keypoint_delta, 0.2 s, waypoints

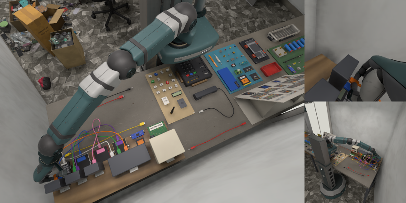R -385 750 -47, 15 96 -22, -89 3 -46, 0, tips 18 35 106, 19 55 107, 7 45 62. Base. Camera 1690, 3 93 38, 100 -3 0

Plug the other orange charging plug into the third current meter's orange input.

R505500494504500504497500499t503521486i505480485m500500500
